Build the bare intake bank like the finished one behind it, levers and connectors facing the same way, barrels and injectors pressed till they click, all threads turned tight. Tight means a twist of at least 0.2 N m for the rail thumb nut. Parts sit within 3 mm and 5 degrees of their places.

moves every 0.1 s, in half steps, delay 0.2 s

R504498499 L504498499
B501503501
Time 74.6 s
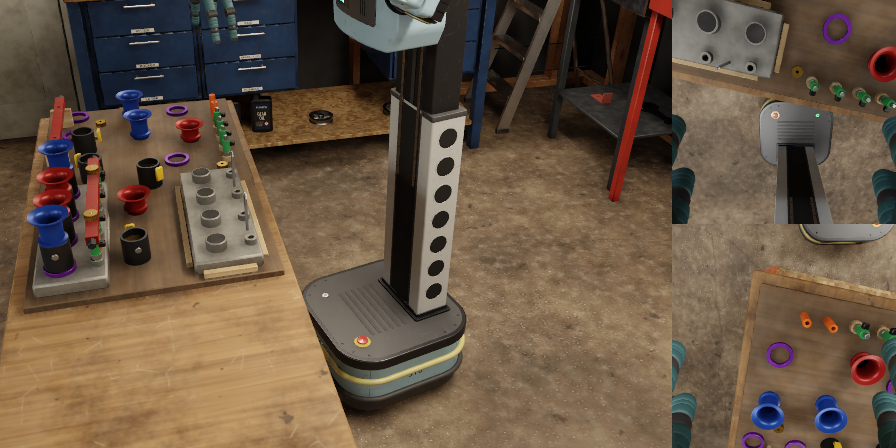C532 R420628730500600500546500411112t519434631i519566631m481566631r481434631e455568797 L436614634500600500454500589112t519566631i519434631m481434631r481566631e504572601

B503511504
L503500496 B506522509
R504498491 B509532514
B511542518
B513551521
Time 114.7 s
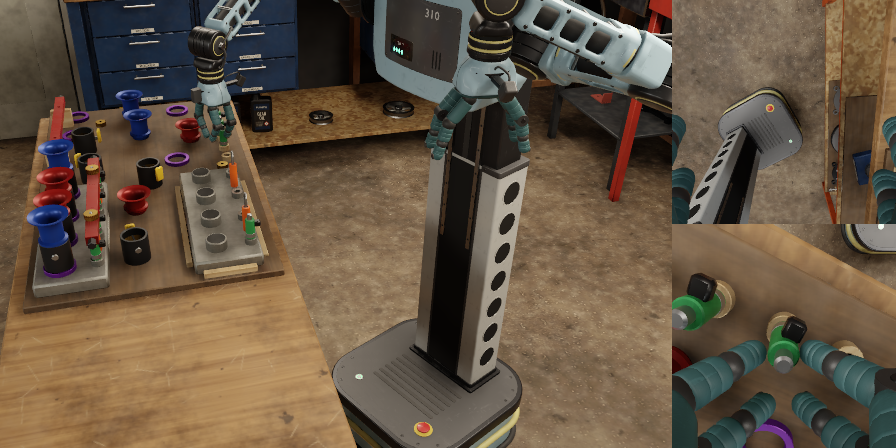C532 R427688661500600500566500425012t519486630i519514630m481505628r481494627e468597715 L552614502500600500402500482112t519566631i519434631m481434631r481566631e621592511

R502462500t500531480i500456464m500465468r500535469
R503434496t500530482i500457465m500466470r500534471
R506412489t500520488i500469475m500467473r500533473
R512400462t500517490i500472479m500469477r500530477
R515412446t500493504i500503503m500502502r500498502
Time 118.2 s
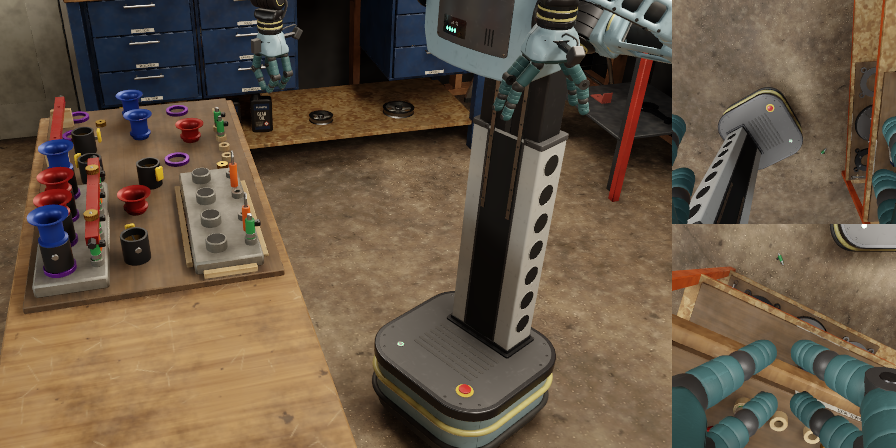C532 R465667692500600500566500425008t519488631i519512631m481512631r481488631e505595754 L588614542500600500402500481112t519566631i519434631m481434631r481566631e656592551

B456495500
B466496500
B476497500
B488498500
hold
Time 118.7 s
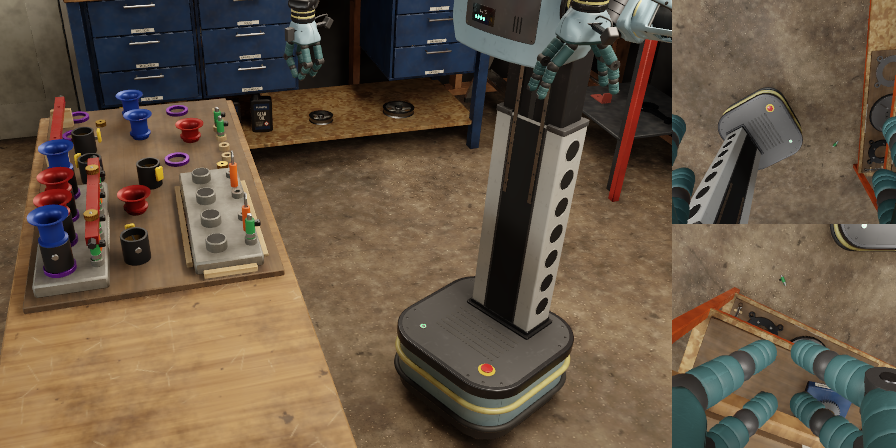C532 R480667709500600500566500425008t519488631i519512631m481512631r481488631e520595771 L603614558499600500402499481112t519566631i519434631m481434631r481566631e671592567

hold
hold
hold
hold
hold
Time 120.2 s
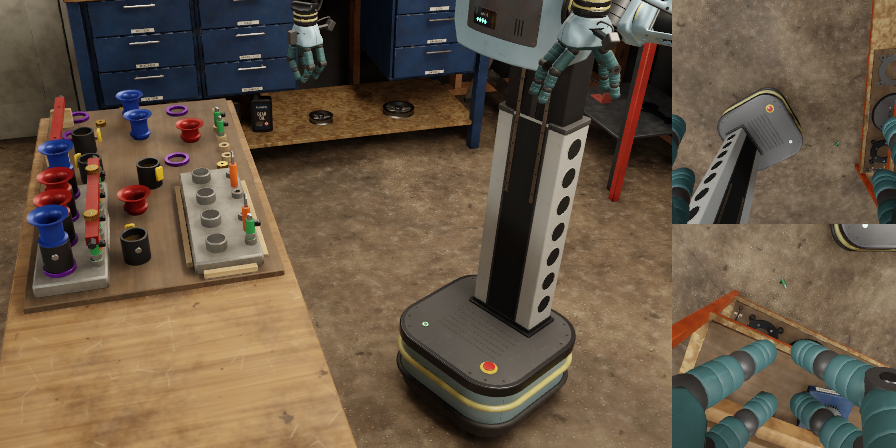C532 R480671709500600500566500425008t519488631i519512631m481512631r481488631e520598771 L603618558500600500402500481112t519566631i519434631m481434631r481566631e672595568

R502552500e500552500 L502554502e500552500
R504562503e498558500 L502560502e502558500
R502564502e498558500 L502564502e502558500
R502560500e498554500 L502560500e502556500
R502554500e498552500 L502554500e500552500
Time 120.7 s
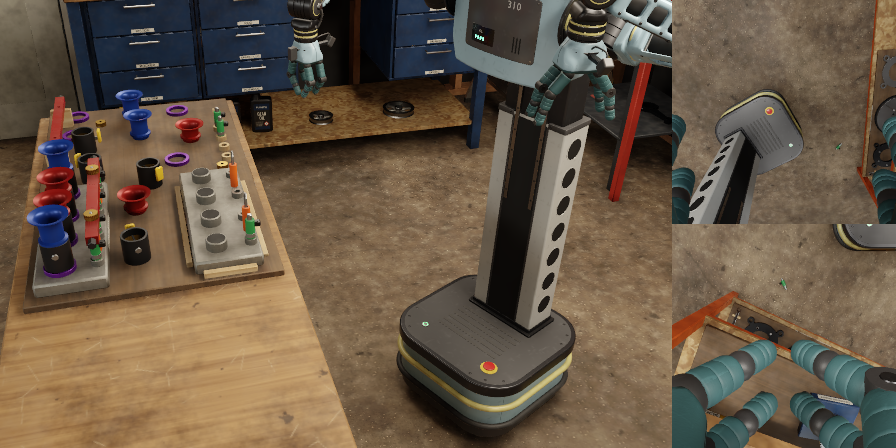C532 R480684709500600500566500425008t519488631i519512631m481512631r481488631e520609771 L603631559500600500402500481112t519566631i519434631m481434631r481566631e672606568

R502550500e498550500 L502550500e500550500
R502546500e500548500 L502546500e500548500
R502548500e500550500 L502548500e500550500
R502550500e500554500 L502550500e500552500
R502554502e500556500 L502554502e500554500
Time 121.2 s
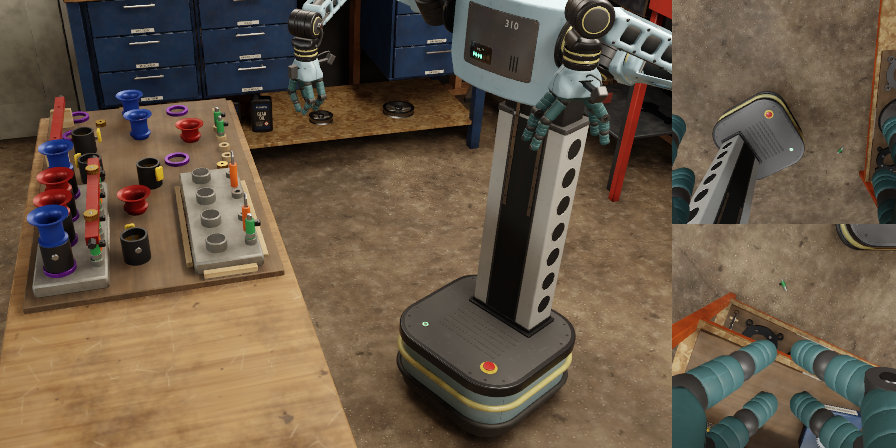C532 R480694709500600500566500425008t519488631i519512631m481512631r481488631e520620771 L603640558500600500402500481112t519566631i519434631m481434631r481566631e672617568

R500552502e500554500 L502552502e500554500
R500554502e500556500 L502554502e500556500
R502554500e498558500 L502556500e500556500
R502554500e498554500 L502554500e500554500
R502552500e498552500 L502552500e500552500
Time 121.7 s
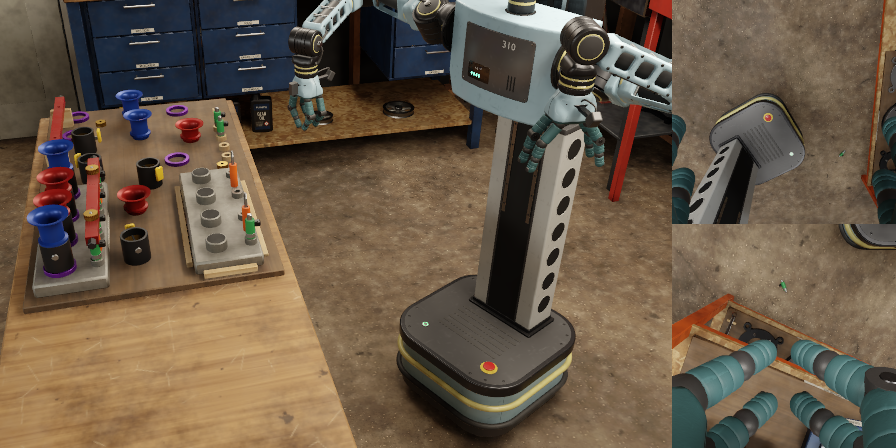C532 R480705709500600500566500425008t519488631i519512631m481512631r481488631e520631771 L603652558500600500402500481112t519566631i519434631m481434631r481566631e672629568

R502550500e498550500 L502550500e500550500
R502546500e500548500 L502548502e500548500
R502546500e500548500 L502546502e500548500
R502548502e500550500 L502548502e498550500
R502552502e500554500 L502552500e500554500
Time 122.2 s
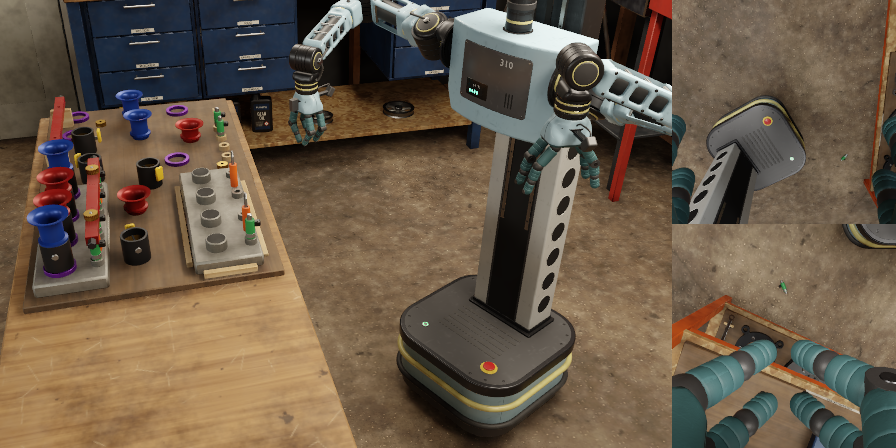C532 R480716709500600500566500425008t519488631i519512631m481512631r481488631e520642771 L603663558500600500402500481112t519566631i519434631m481434631r481566631e672639568

R502552500e500556500 L502552500e500554500
R502556500e498556500 L502556500e500556500
R500554500e498554500 L502554500e500554500
R500552500e498552500 L502552500e500552500
R502548500e500552500 L502548500e500550500
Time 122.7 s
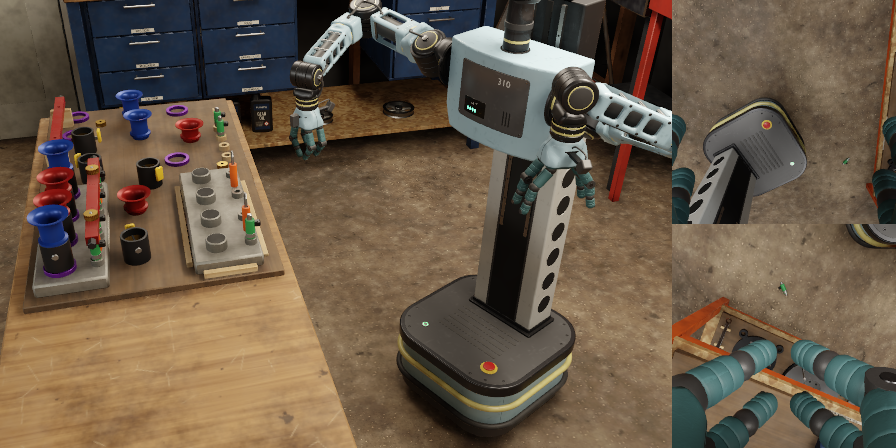C532 R480729709500600500566500425008t519488631i519512631m481512631r481488631e520653771 L603675558500600500402500481112t519566631i519434631m481434631r481566631e672651568

R502550500e500552500 L502550502e500552500
R502552502e500554500 L502554502e500554500
R502552502e500554500 L502552502e500554500
R500552500e500554500 L502552500e500554500
R502554500e500556500 L502552500e500554500
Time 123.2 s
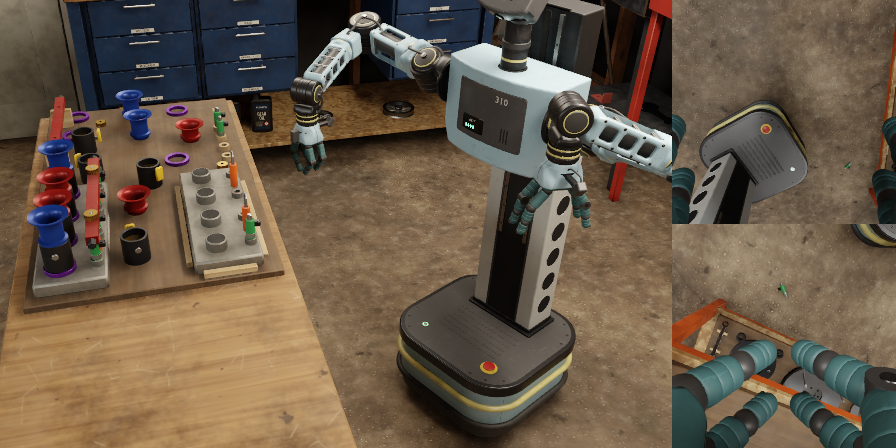C532 R480738709500600500566500425008t519488631i519512631m481512631r481488631e520664771 L603685558500600500402500481112t519566631i519434631m481434631r481566631e672662568

R502556500e498558500 L502556500e500556500
R502554500e500554500 L502554500e500554500
R500552500e500554500 L502552500e500554500
R500554500e500556500 L502554500e500556500
R502556502e500558500 L502556500e498558500
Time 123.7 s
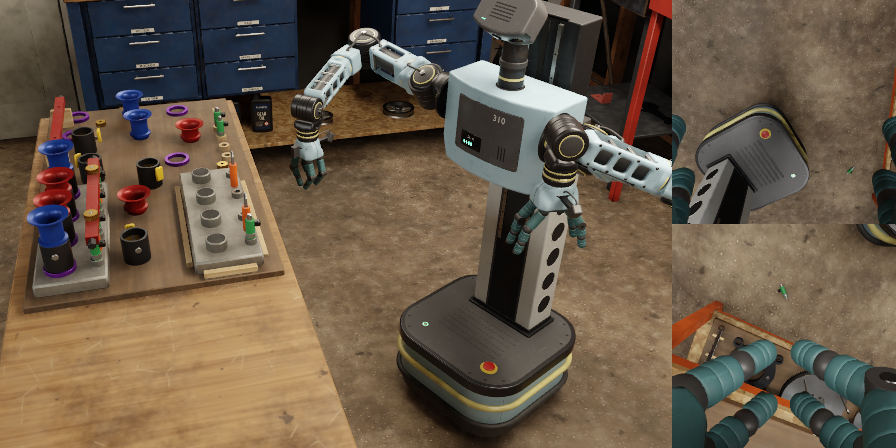C532 R480750709500600500566500425008t519488631i519512631m481512631r481488631e520676771 L603697558500600500402500481112t519566631i519434631m481434631r481566631e672673568

R502558502e500560500 L502558502e500558500
R502556500e500558500 L502556502e498556500
R502550500e500558500 L502550502e498554500
R502542500e502554500 L500544500e496552497
R500534500e502544500 L500534500e495540497
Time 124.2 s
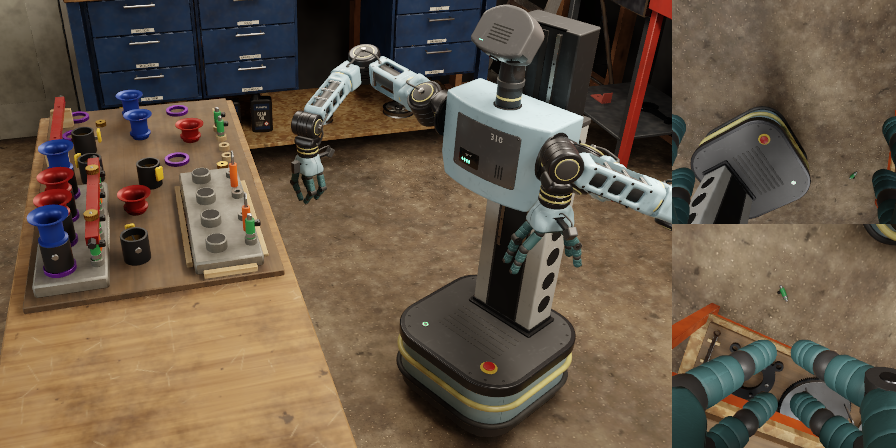C532 R480762709500600500566500425008t519488631i519512631m481512631r481488631e520688771 L603709559500600500402500481112t519566631i519434631m481434631r481566631e672686568

R500526500e500532500 L502526500e498530500
R500516500e500520500 L502518500e500518500
R502510502
hold
hold
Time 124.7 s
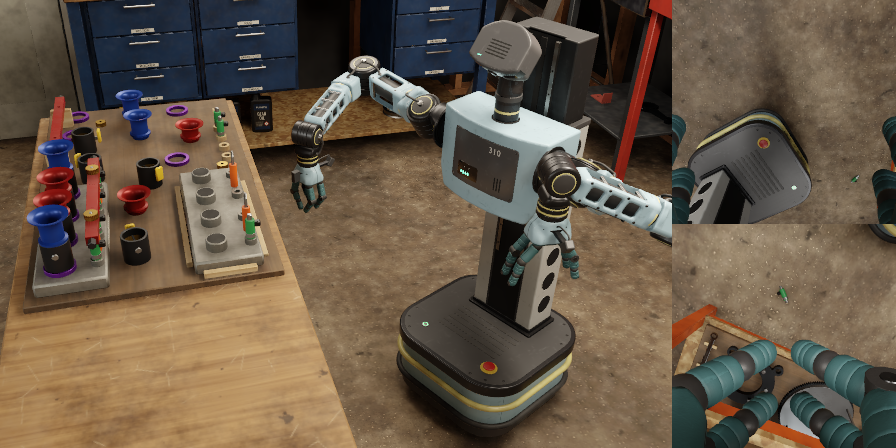C532 R480767709500600500566500425008t519488631i519512631m481512631r481488631e520695771 L603714558500600500402500481112t519566631i519434631m481434631r481566631e671692567

R502500500
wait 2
R500502500 L502502502
R500510500e498510500 L502508502e500510500
R502520500e500520500 L502520500e500520500
R502532500e500534500 L502532500e500534500
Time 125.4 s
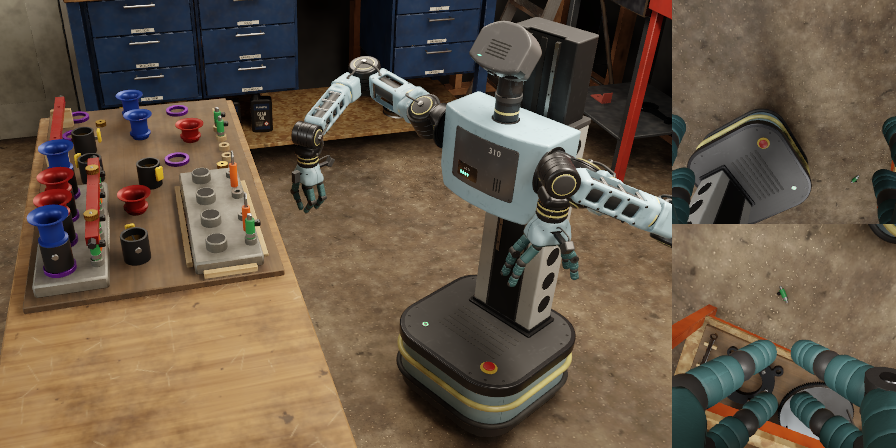C532 R480768709500600500566500425008t519488631i519512631m481512631r481488631e520695771 L603714558500600500402500481112t519566631i519434631m481434631r481566631e672692568

R502542500e500544500 L502542500e500544500
R500552500e500552500 L502552500e500552500
R500562502e498558500 L502564500e502560500
R500566502e498558500 L500568500e502560500
R502562500e498556500 L500562502e502558500
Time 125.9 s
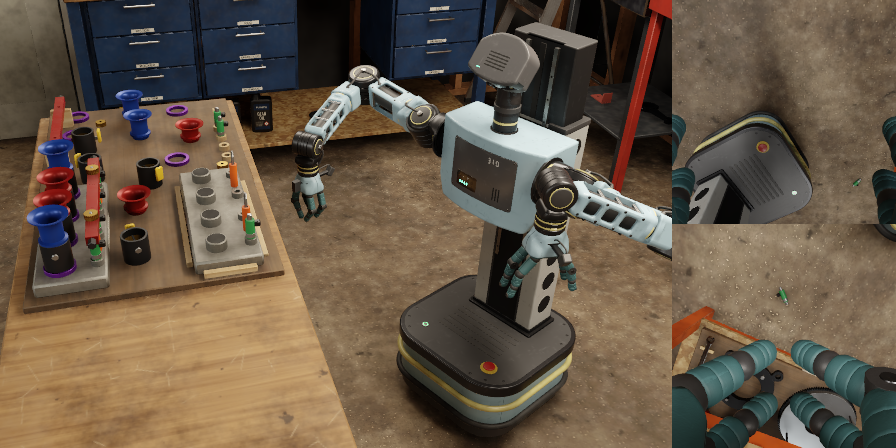C532 R480779709500600500566500425008t519488631i519512631m481512631r481488631e520704771 L603726558500600500402500481112t519566631i519434631m481434631r481566631e672701568

R502556500e498554500 L502556502e500554500
R502550500e500550500 L502550502e500550500
R500548500e500550500 L502548500e500548500
R500550500e498550500 L502550500e500550500
R500546500e500550500 L500546500e498548500
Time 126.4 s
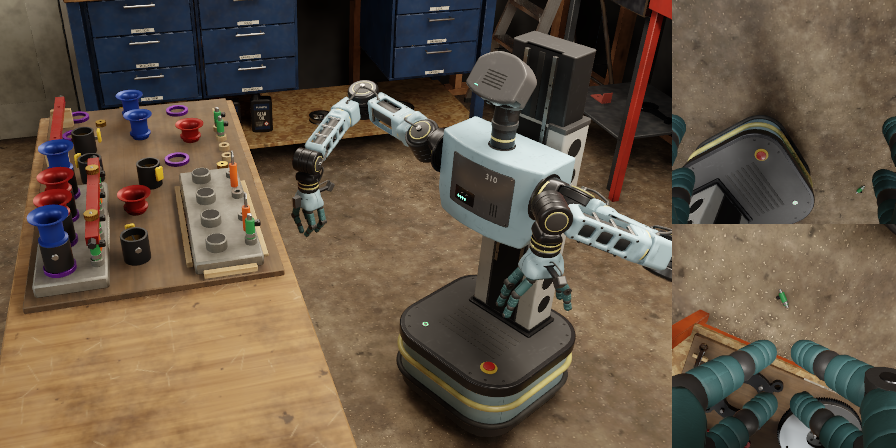C532 R480790709500600500566500425008t519488631i519512631m481512631r481488631e520715771 L603737558500600500402500481112t519566631i519434631m481434631r481566631e672713568

R502548500e500552500 L502550500e498552500
R502552500e500554500 L502552500e500554500
R500556500e500554500 L502556500e500556500
R500556500e500556500 L500556500e500556500
R500556500e500558500 L500556500e498556500
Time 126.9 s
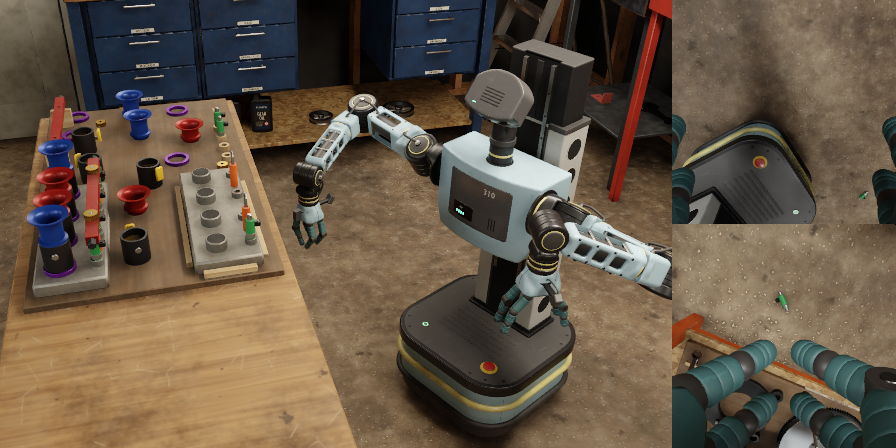C532 R480802709500600500566500425008t519488631i519512631m481512631r481488631e520726771 L603748558500600500402500481112t519566631i519434631m481434631r481566631e672724568

R502556502e500558500 L500556500e500558500
R502556502e500558500 L502554502e500558500
R502558500e500558500 L502558502e500558500
R500556500e500558500 L502556500e500558500
R500558500e500560500 L502558500e500558500
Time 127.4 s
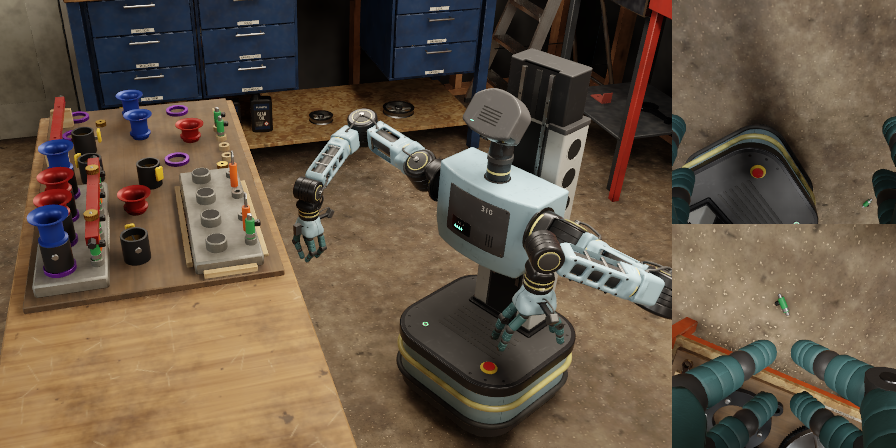C532 R480814709500600500566500425008t519488631i519512631m481512631r481488631e520738771 L603761559500600500402500481112t519566631i519434631m481434631r481566631e672736568

R500558500e500560500 L502558500e500558500
R502554500e500558500 L500554500e498556500
R502546500e502556500 L500546500e496554499
R502534500e502548502 L500536500e496544499
R500524500e502532500 L502524502e496530497
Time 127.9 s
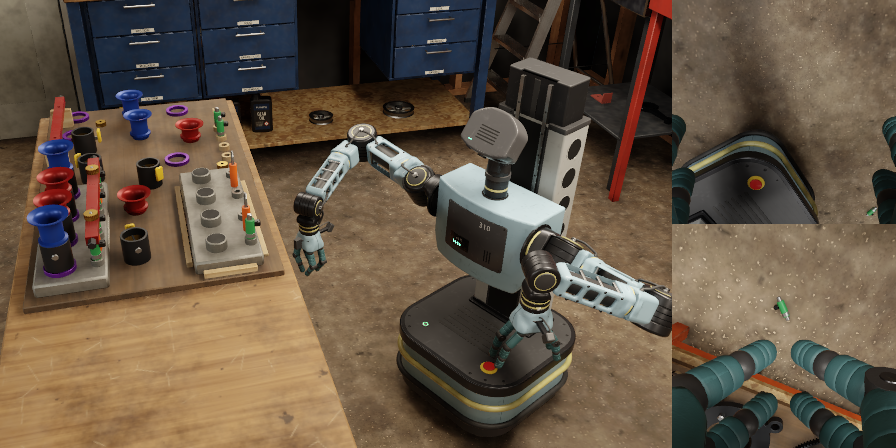C532 R480824709500600500566500425008t519488631i519512631m481512631r481488631e520751771 L603771558500600500402500481112t519566631i519434631m481434631r481566631e672748568

hold
hold
hold
hold
hold
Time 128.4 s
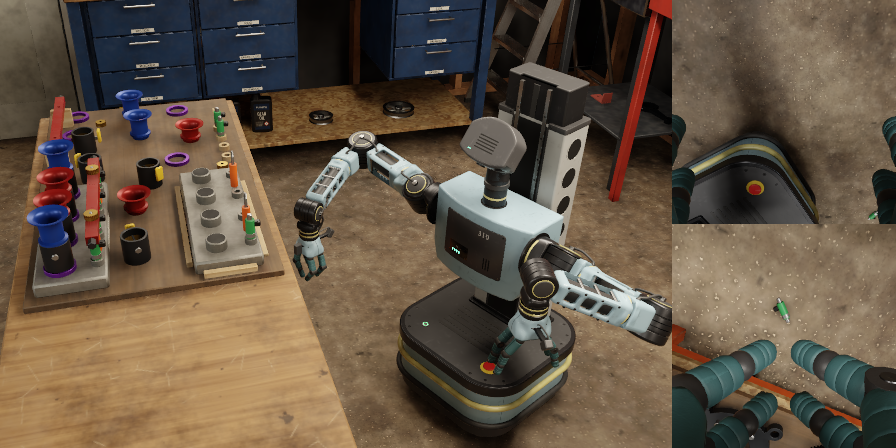C532 R480827709500600500566500425008t519488631i519512631m481512631r481488631e520755771 L603774559500600500402500481112t519566631i519434631m481434631r481566631e671752567

Re498490498
Re497472493
Re496464491
Re496458489
R500498500e495452485
Re496444481
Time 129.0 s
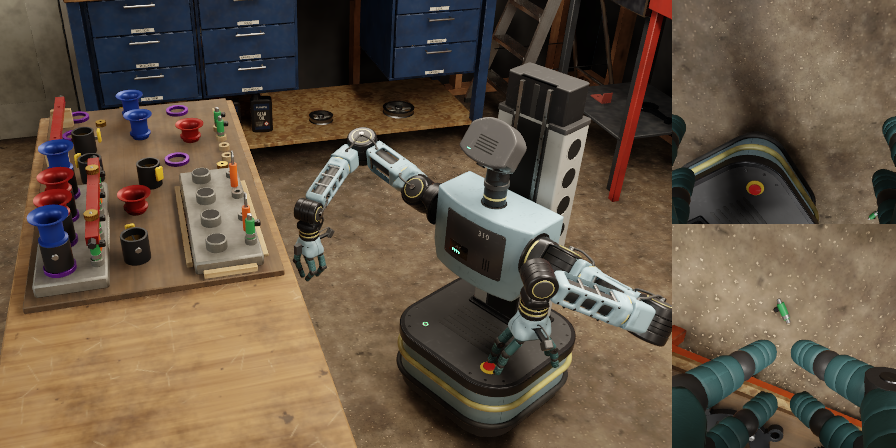C532 R480827709500600500566500425008t519488631i519512631m481512631r481488631e520750770 L603774559500600500402500481112t519566631i519434631m481434631r481566631e671752567

Re495434474
Re493426464
Re493420456
Re493414443
R502500500e496414434
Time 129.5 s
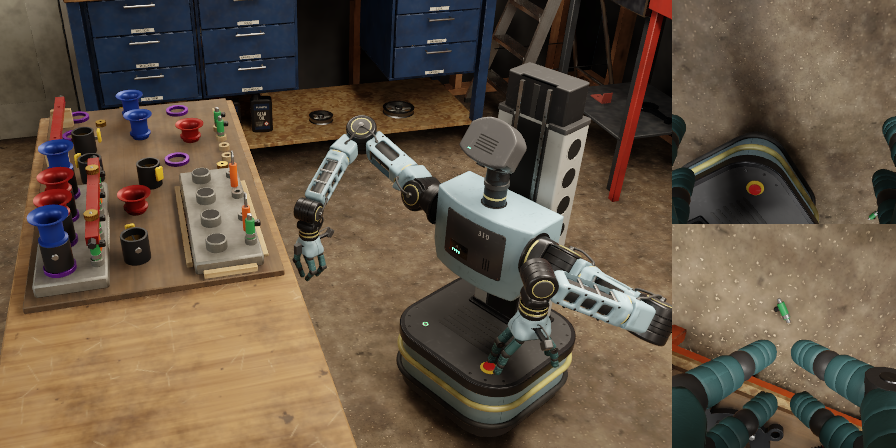C532 R480827709500600501566500425008t519488631i519512631m481512631r481488631e518736764 L603774559500600500402500481112t519566631i519434631m481434631r481566631e671752567

Re498416424
Re499422418
Re500430414
Re500438412
R500502500t500493500i500507500m500507500r500493500e500454422
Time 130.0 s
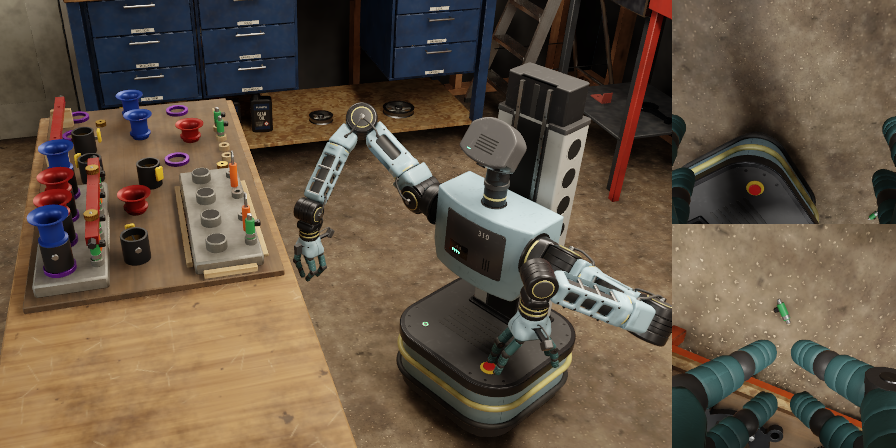C532 R480827709500600500566500425008t519488631i519512631m481512631r481488631e518719748 L603774559500600500402500481112t519566631i519434631m481434631r481566631e671752567

R498516502495498505500t500481500i500519500m500519500r500481500e495482458
R497536504490494508500t500481500m500519500r500481500e488512499
R497568505480490516500i500514500e475540530
R495596505473488521500e460554524
R495614505468486526500
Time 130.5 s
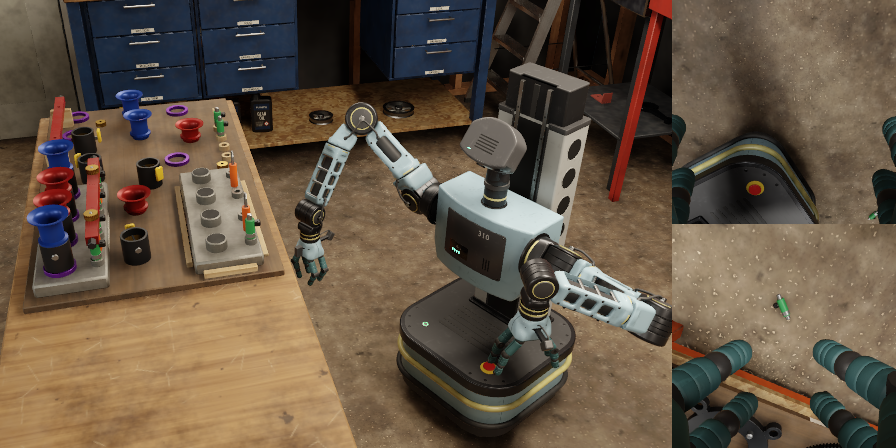C532 R479835709494600494569499427045t519469632i519530631m481530631r481470631e516716741 L603774559500600500402500481112t519566631i519434631m481434631r481566631e671752567

R497622504464484527500e427562438
R499624504464482527500e422582435
R499624504463482529500e430612473
R494626507463482531500
R494620509465484529500e486656595
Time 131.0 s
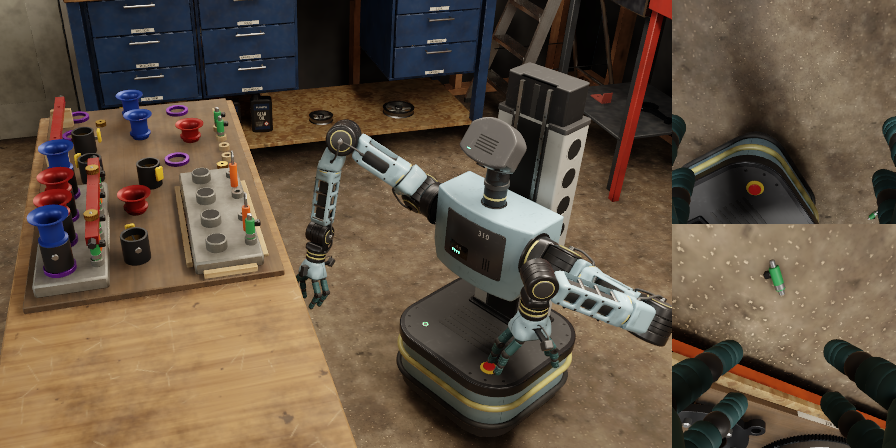C532 R478858708481593470577495436047t519468632i519531631m481531631r481468631e502732735 L603774558500600500402500481112t519566631i519434631m481434631r481566631e672752567

R496596511472488525500e515636612
R496568509480492518500e532608599
R494546511485494513500e558590604 Le498504498
R494540511487494512500e609610635
R493540513489496512500e620616621
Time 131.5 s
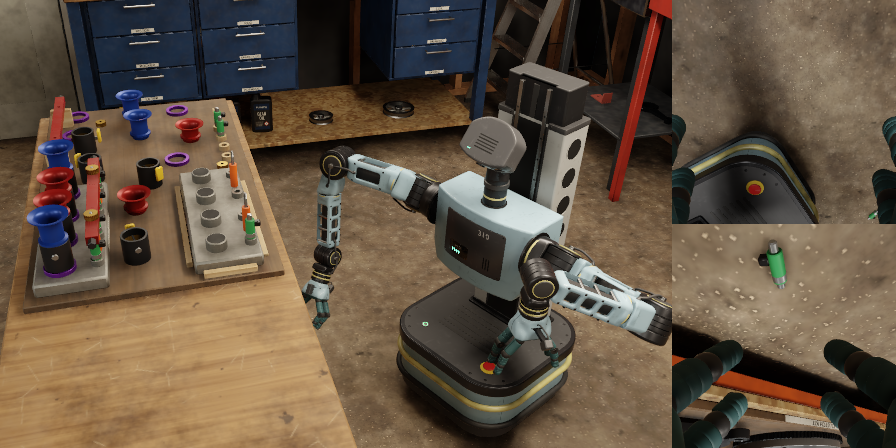C532 R477877709470582451583496444047t519468632i519531631m481531631r481468631e504758754 L603774559500600500402500481112t519566631i519434631m481434631r481566631e671752567

R494552511489498514500
R495574503482494517500
R496596497475488519500
R499602494478488516500
R502598492488490510500
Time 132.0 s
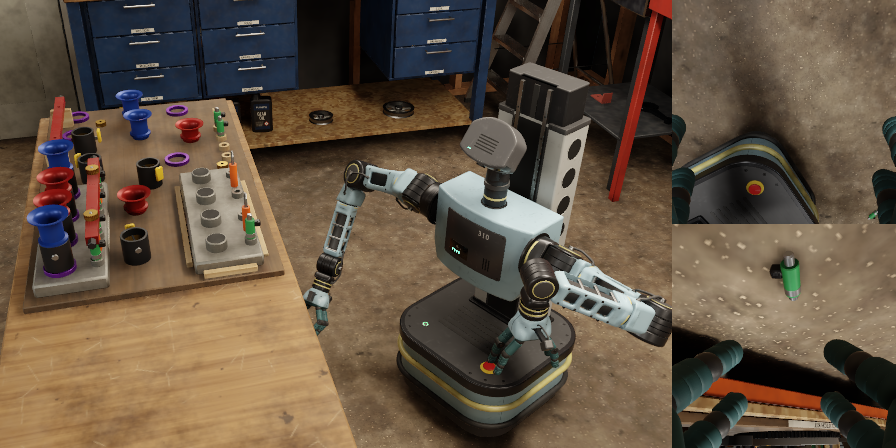C532 R475892711464570439586499448047t519468632i519531631m481531631r481468631e521782768 L603774559500600500402500481112t519566631i519434631m481434631r481566631e671753567

R501578496
R498554500
R498530502
hold
hold
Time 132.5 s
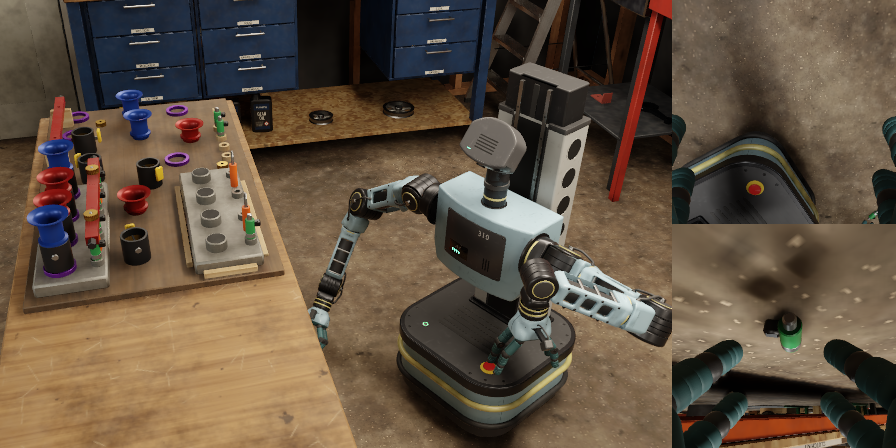C532 R475905710464567435587500451047t519468632i519531631m481531631r481468631e524799761 L603774559500600500402500481112t519566631i519434631m481434631r481566631e671753567

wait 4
R498498500
hold
hold
R500500502
hold
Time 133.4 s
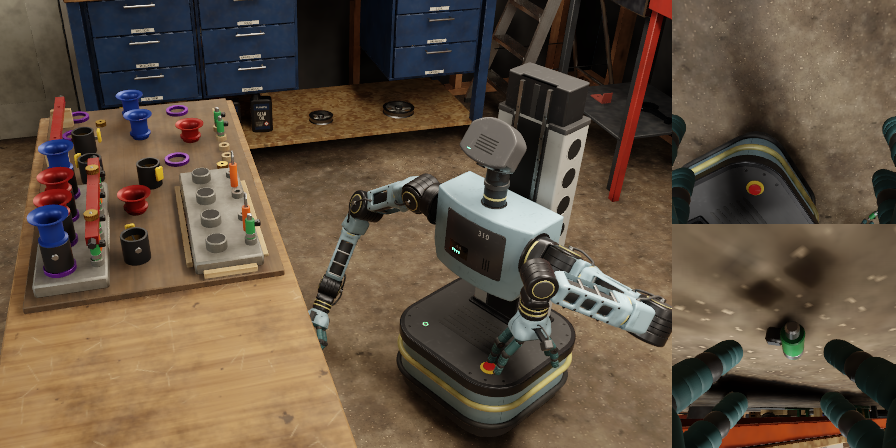C532 R475905710464567435587500451047t519468632i519531631m481531631r481468631e524799760 L603774559500600500402500481112t519566631i519434631m481434631r481566631e671753567

hold
hold
R496502491
R492504482e489506483
R489512475500498500500e485512474
R485518472e483518466
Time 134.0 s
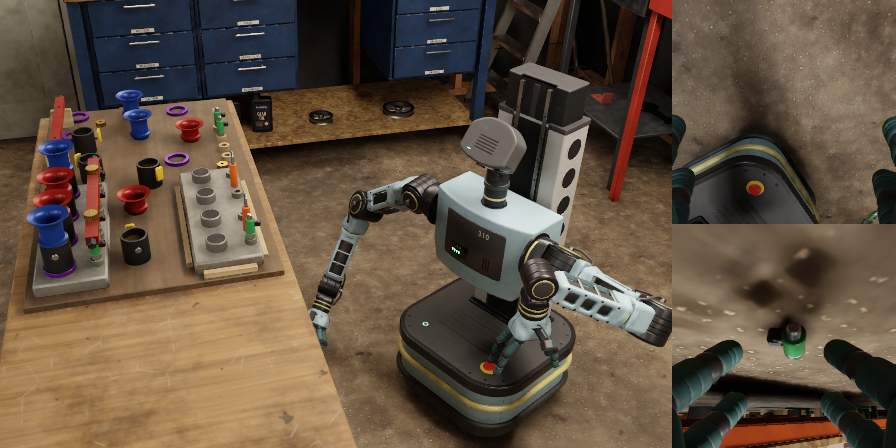C532 R474906710464567435587500451047t519468632i519531631m481531631r481468631e524800759 L603774559500600500402500481112t519566631i519434631m481434631r481566631e671753567

R487522475e487520467
R488518479500500500500e490518471
R491512486
R494508491
hold
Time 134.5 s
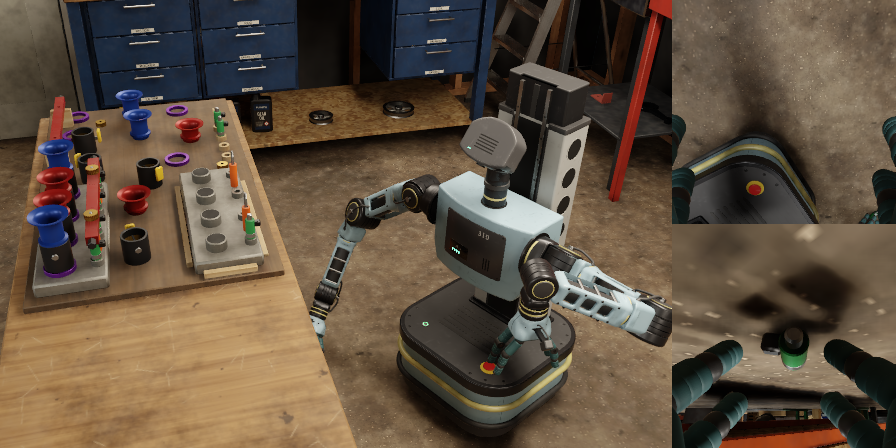C532 R472909705464567435588500452047t519468632i519531631m481531631r481468631e521803753 L603774559500600500402500481112t519566631i519434631m481434631r481566631e671753567

hold
R500502500
Rt500506500i500494500m500494500r500506500
Rt500512500i500488500m500488500r500512500
Rt500512500m500488500r500512500
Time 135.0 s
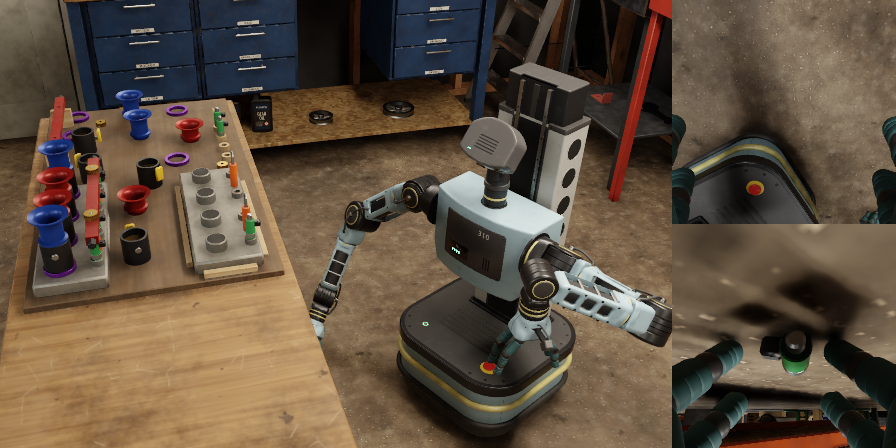C532 R471910704464567435588500452045t518470631i519531631m481529631r481470631e521804752 L603774559500600500402500481112t519566631i519434631m481434631r481566631e671753567

Rt500513500i500488500m500488500r500513500
Rt500506500i500487500m500495500r500506500
Rt500507499m500495500r500506500
Rt500506498i500490497m500493498r500508498
Rt500518492i500472488m500476489r500524488
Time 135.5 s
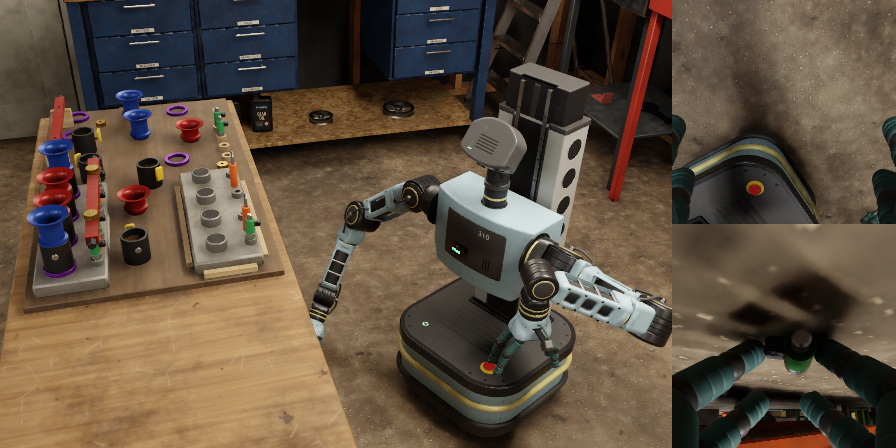C532 R472910704465567435588499452026t518482632i519524633m481517631r481483631e521804752 L603774559500600500402500481112t519566631i519434631m481434631r481566631e671753567

Rt500527485i500458475m500464477r500536476
Ri500456473
Rt500525487i500456475m500474482r500526482
Rt500525487i500455473m500473481r500527481
Rt500526486i500453471m500471479r500528479
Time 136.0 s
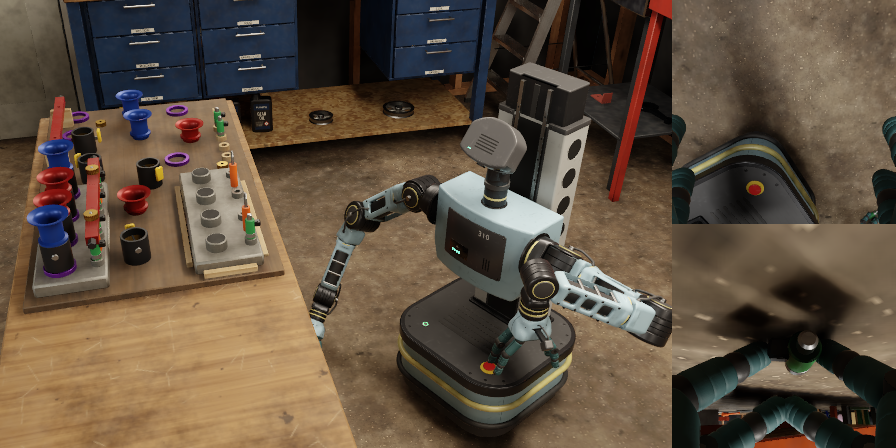C532 R472910704465567435588499452022t518486630i519524632m481505627r481496627e521804752 L603774559500600500402500481112t519566631i519434631m481434631r481566631e671753567

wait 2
R498496502
R498484502502500500500
R499446506511500496500i500454472m500472480r500527480
R505408507520500490500t500521491i500460479m500478486r500522486
R509402508528500485500t500515494i500468485m500486492r500514492
R513420507530498484500t500518493i500463482m500482490r500518490
R514440503528498483500t500521490i500461479m500479487r500521487
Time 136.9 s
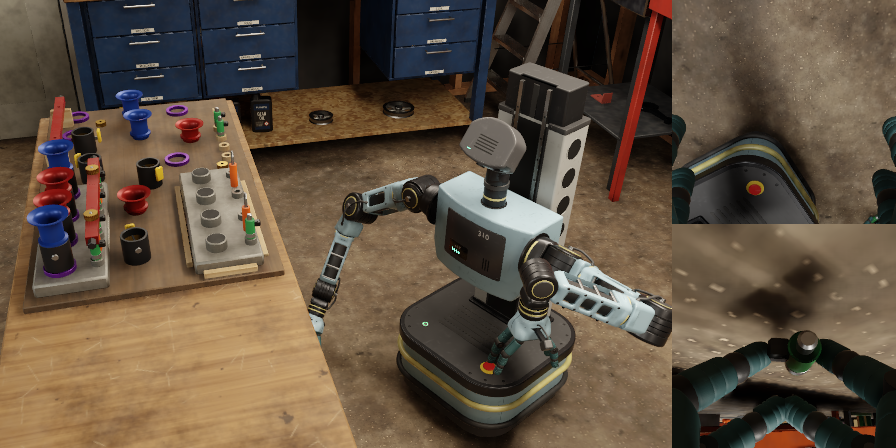C532 R471901705466573440587500451022t518486630i519524632m481505627r481495627e517791761 L603774559500600500402500481112t519566631i519434631m481434631r481566631e671753567

R511452504526498485500t501525488i500457475m500475483r500525483
R511462506521500486500t501525487m500474482r500525482e464434486
R508470512519500488500i500458476m500475483r500525483e469444483
R505474513519502490500t500524488i500459477m500476484r500524484e476454487
R508478512518502492500e482462490
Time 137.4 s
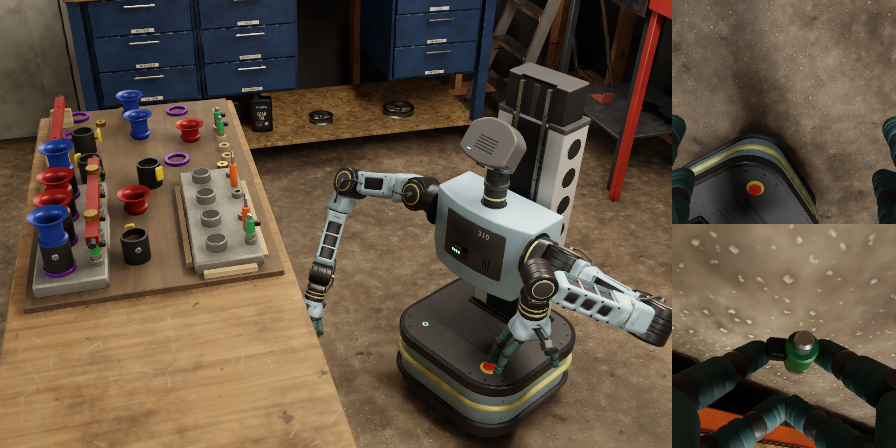C532 R474889706476587456588500452022t519485630i519523632m481505627r481496627e510775760 L603774559500600500402500481112t519566631i519434631m481434631r481566631e671752567

R508478510518500492500e491472496
R507478508518500492500
R511470508526500485500
R514456509537500477500t499520491i500464482m500481488r500519488
R516444512547498473500t500518492i500467484m500483490r500517490
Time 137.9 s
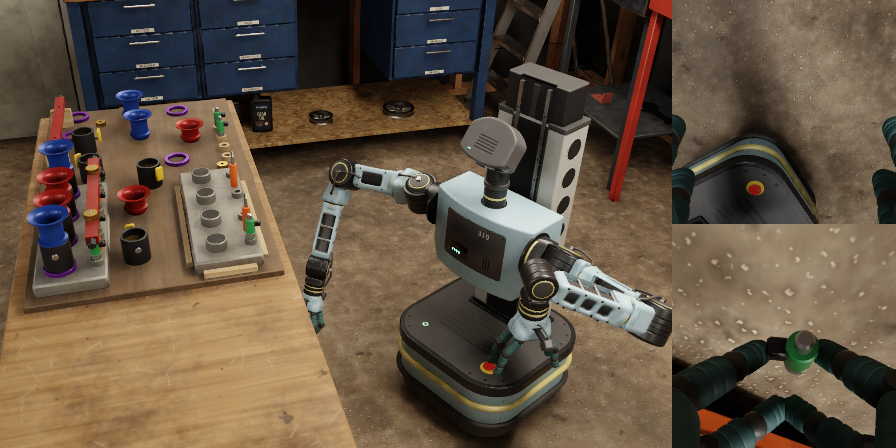C532 R475885709482593469587501451022t519485630i519523632m481505627r481495627e509769760 L603774559500600500402500481112t519566631i519434631m481434631r481566631e671752567

R516440512551496470500t500521491i500463481m500480488r500520488
R514440509553490470500t500523489i500459477m500477484r500523484
R513440507553486472500m500476484
R510440502554480475500m500477484e467500454
R510442500554474479500i500460478m500477485
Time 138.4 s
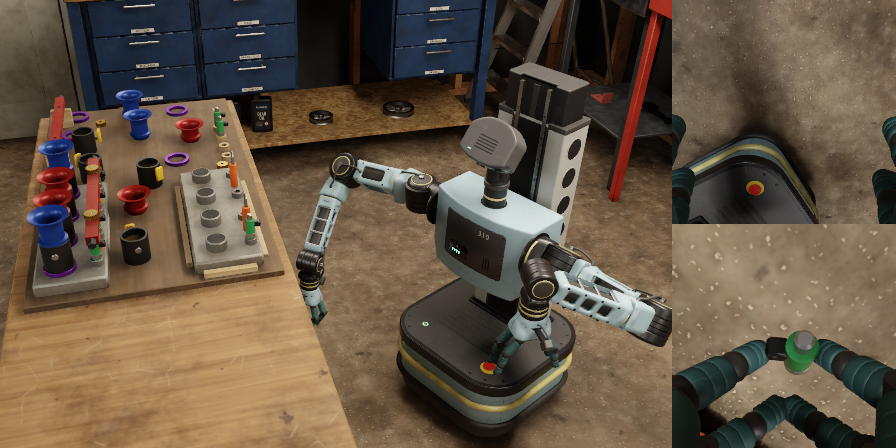C532 R478874712500600500589500454022t519485631i519523632m481505627r481495627e507767759 L603774559500600500402500481112t519566631i519434631m481434631r481566631e671752567

R507444495551468480500r500523485
R506446493550464484500
R502446488548460488500
R501446486545458491500
R502444482542454495500
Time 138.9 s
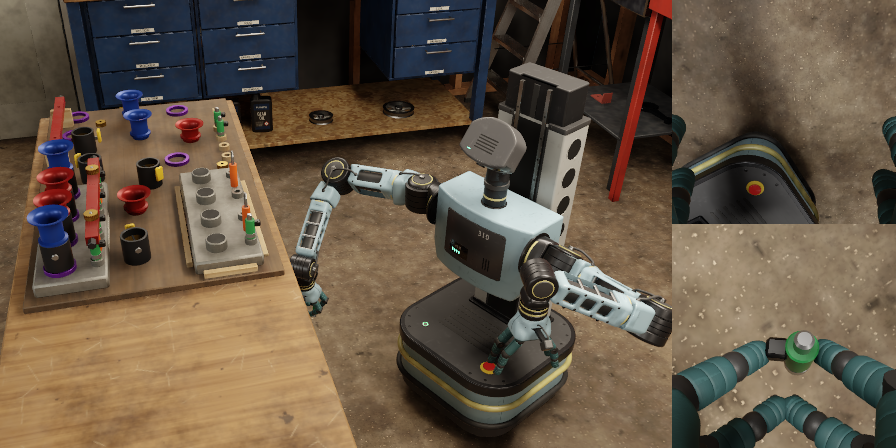C532 R481863712510592537597500474022t518485630i519523632m481505627r481495627e500767747 L603774559500600500402500481112t519566631i519434631m481434631r481566631e671752567

R502444480537450498500
R501438478533448501500
R499434477526446503500
R497428475518444504500
R497422477510442502500
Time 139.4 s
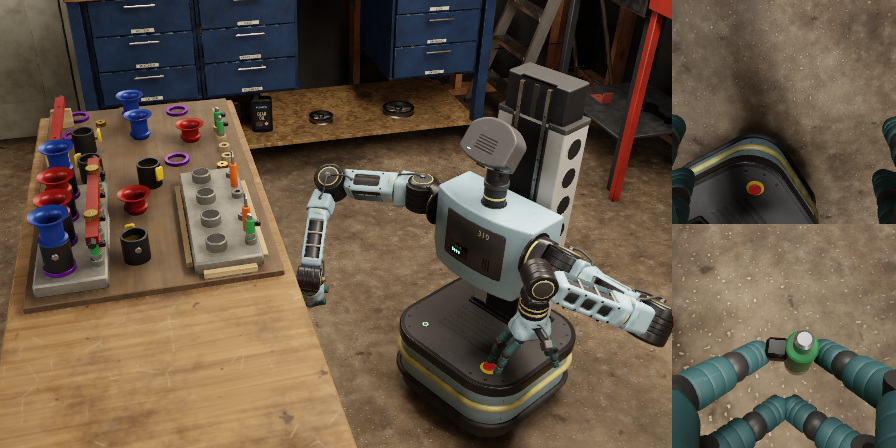C532 R480850709494578562600500509022t518485630i519523632m481505627r481495627e496765737 L603774559500600500402500481112t519566631i519434631m481434631r481566631e671752567

R498416479504446501500
R499414484500456500500
R501424488500470500500
R499442494500482500500e508482518
R498464498e504488509
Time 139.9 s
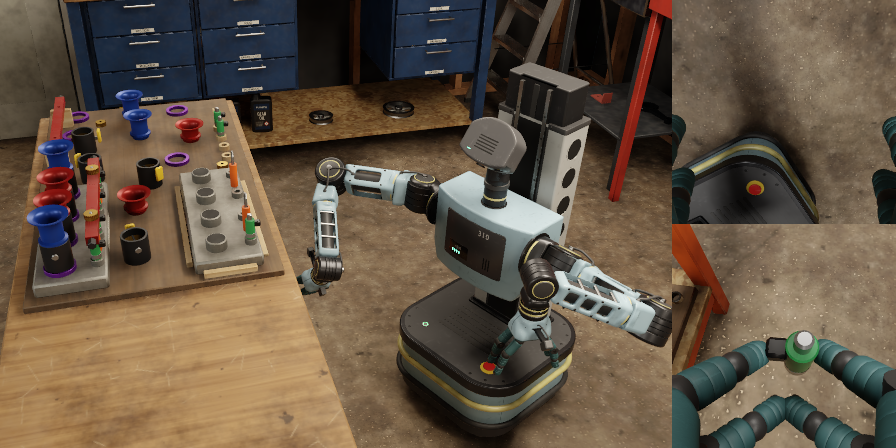C532 R479831704468574559588500547022t518485630i519523632m481505627r481495627e497760742 L603774559500600500402500481112t519566631i519434631m481434631r481566631e671752567

Re501490504
hold
hold
hold
hold
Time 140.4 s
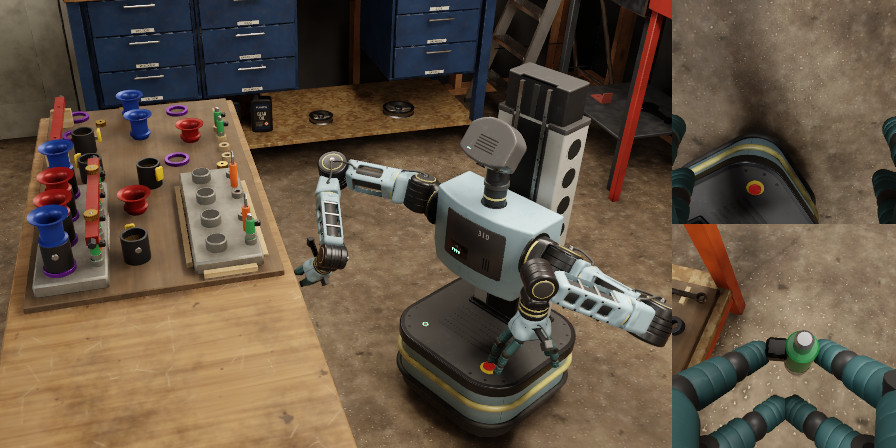C532 R479827704466574558586500550022t518485630i519523632m481505627r481495627e498758743 L603774559500600500402500481112t519566631i519434631m481434631r481566631e671752567

R502498500 L500496500
R502492500 L500492500e502488502
R502484500e500484498 L500484500e500482500
R500476500e500474498 L502476500e502474500
R500468500e498466498 L502468500e500468500
R500460500e500460498 L502460500e500460500
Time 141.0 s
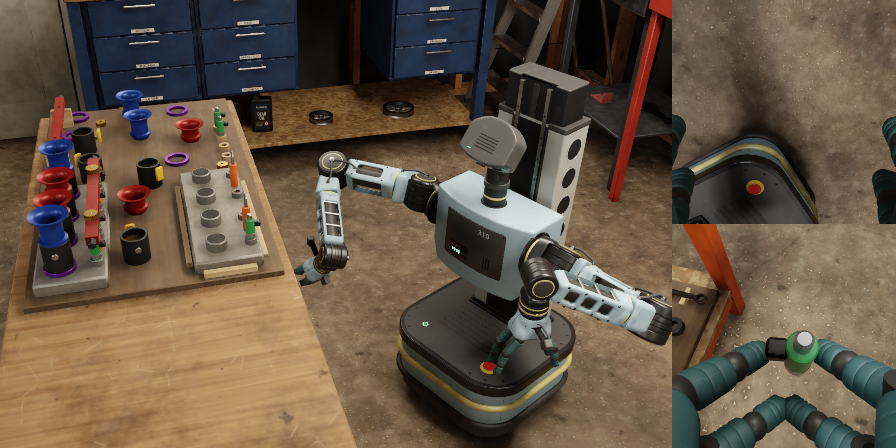C532 R479826704466574558586500550022t518485630i519523632m481505627r481495627e498756743 L603773558500600500402500481112t519566631i519434631m481434631r481566631e671750567

R500452502e500454500 L502452502e500454500
R502444502t500519492i501465482m500482489r500518489e500448500 L502444502e498448500
R502438500t500513496i501473489m500490495r500510495e502444502 L500438502e498442498
R502434500t500509497i501477491m500495497r500505497e502442502 L500434500e496440499
R500442500t500510497i501478491e500448500 L500442500e498446500
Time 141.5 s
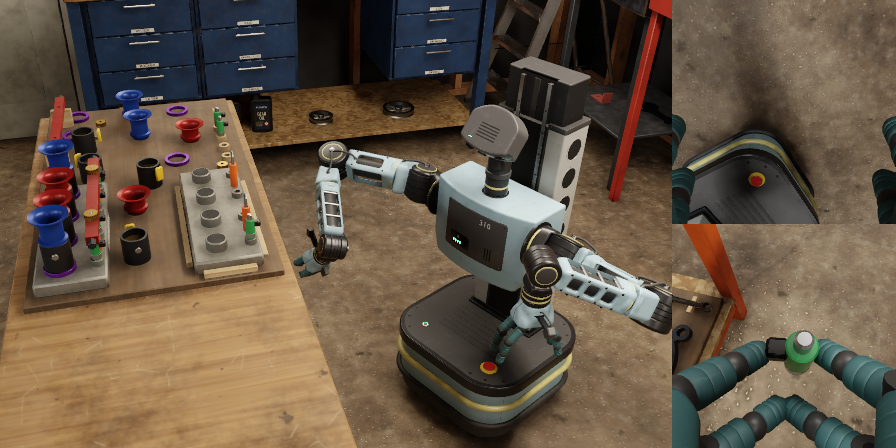C532 R479816704466574558586500550023t518485631i519523632m481506627r481495627e498747743 L603763558500600500402500481112t519566631i519434631m481434631r481566631e671740567

R500448500i501479492m500494497r500506497e500452500 L502448500e498450500
R500450500i501479492e500452500 L502450500e498452500
R500454500e500454500 L502454500e500454500
R500456502e500456498 L500456502e500454498
R502450502e500450500 L500450502e498450500
